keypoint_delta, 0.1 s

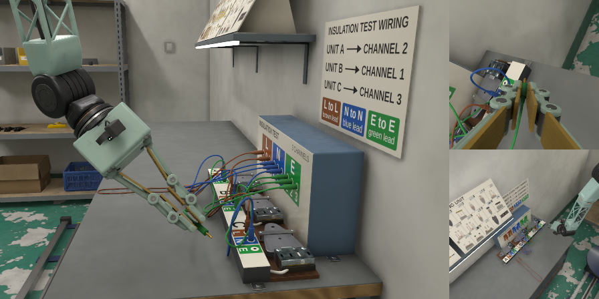R -61 300 679, 72 67 -21, -68 60 -42, 10. Base. Camera 404, 0 24 97, 100 -1 0

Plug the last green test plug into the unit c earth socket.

R497483489492509500505501519 B500500500
